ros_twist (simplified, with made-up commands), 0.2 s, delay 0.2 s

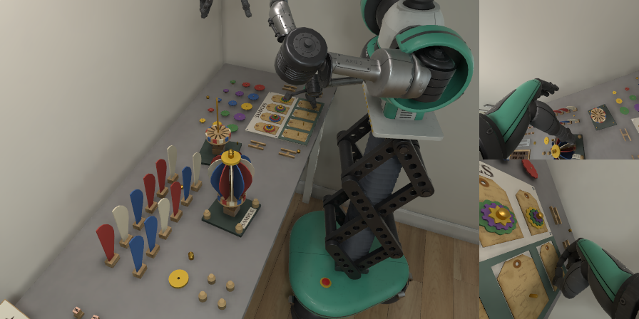R 190 -377 14, -32 -17 -93, 24 -97 9, 0, tips 17 37 106, 19 52 108, 6 44 67, -10 42 60, -22 40 54. L 499 -15 542, 0 0 -100, -100 0 0, 96, tips 15 12 123, 21 -106 124, 4 -106 125, -13 -107 122, -28 -104 102. Base. Camera 343 1046 975, 8 -73 -68, -99 -12 0

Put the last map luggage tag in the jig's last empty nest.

right_twist: {linear: {x: 0.003, y: 0.004, z: -0.003}, angular: {x: -0.02, y: 0.01, z: 0.00}}
right_gripper: {position: 0.000}
right_thumb: {thumb_x: 0.000, thumb_y: 0.000, thumb_z: 0.000}
right_index: {index_x: 0.000, index_y: 0.000, index_z: 0.000}
right_middle: {middle_x: 0.000, middle_y: 0.000, middle_z: 0.000}
right_ring: {ring_x: 0.000, ring_y: 0.000, ring_z: 0.000}
right_little: {little_x: 0.000, little_y: 0.000, little_z: 0.000}
left_twist: {linear: {x: 0.000, y: 0.000, z: 0.000}, angular: {x: 0.00, y: 0.00, z: 0.00}}
left_gripper: {position: 0.096}
left_thumb: {thumb_x: 0.000, thumb_y: 0.000, thumb_z: 0.000}
left_index: {index_x: 0.000, index_y: 0.000, index_z: 0.000}
left_middle: {middle_x: 0.000, middle_y: 0.000, middle_z: 0.000}
left_ring: {ring_x: 0.000, ring_y: 0.000, ring_z: 0.000}
left_little: {little_x: 0.000, little_y: 0.000, little_z: 0.000}
cmd_vel: {linear: {x: 0.000, y: 0.000}, angular: {z: 0.00}}
